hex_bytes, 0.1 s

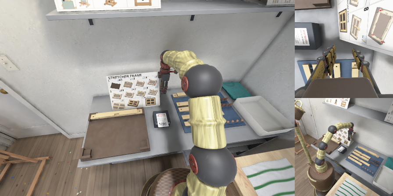R 121 632 651, -1 100 0, -14 0 99, 50. Base. Camera 1614, 0 75 66, 100 0 0

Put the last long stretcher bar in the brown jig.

6A584E80B8008008009E0800800800
